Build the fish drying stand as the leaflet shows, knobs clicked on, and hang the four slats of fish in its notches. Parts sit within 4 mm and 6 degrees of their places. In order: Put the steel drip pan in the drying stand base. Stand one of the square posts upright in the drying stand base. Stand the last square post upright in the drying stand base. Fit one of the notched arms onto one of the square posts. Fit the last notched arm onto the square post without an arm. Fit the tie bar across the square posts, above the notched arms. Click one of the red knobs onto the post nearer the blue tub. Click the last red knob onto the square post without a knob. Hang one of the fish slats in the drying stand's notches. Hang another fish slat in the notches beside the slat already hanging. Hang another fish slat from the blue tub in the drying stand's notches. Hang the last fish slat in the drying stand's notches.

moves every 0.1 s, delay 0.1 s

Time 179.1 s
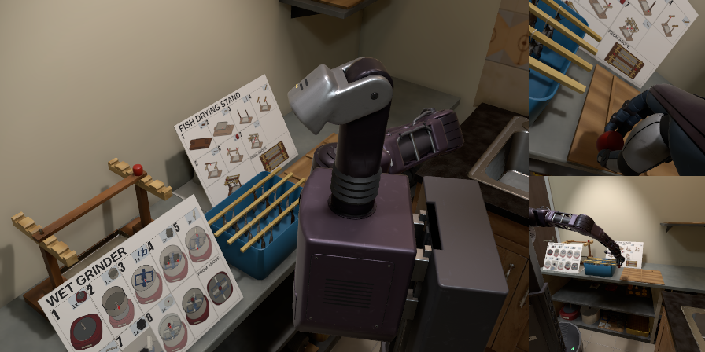C537 R553729559503600501442501582018t512522604i519551605m505554605r491536547l482535543e589641494

R451464487499494499500
R449466486499493498500
R449468486500493498500
R448471485500493499500e492497507
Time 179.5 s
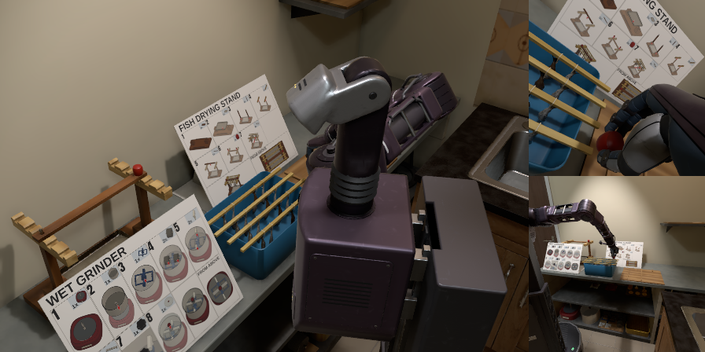C537 R534715554506600501435503576018t512522604i519551605m505554605r491536547l482535543e584632497

R447473484499494499500e487499511
R447475483499494498500e483500514
R446478482499493498500
R445480481499493499500
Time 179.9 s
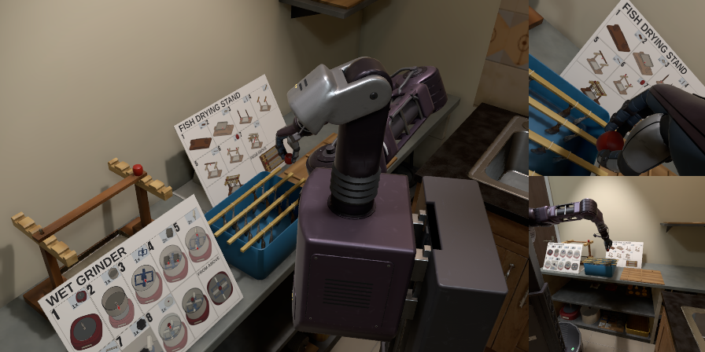C537 R513704548508600501429506570018t512522604i519551605m505554605r491536547l482535543e578631502

R444483479499493499500
R444486478499493499500
R445488477499493499500
R444490475499493499500
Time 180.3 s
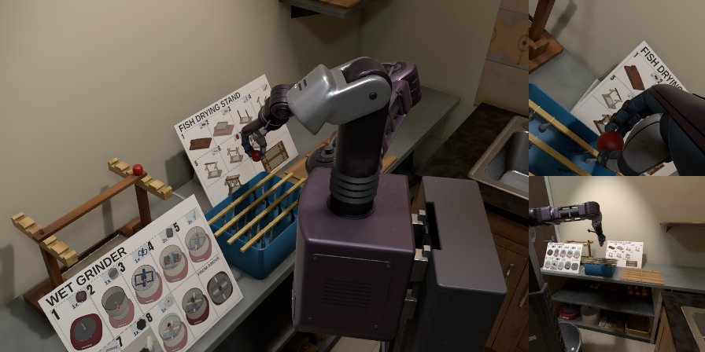C537 R494698541510600500423507563018t512522604i519551605m505554605r491536547l482535543e569632508

R445492475499494499500
R445494475498494499500
R445496474498494499500
R444497474499494499500
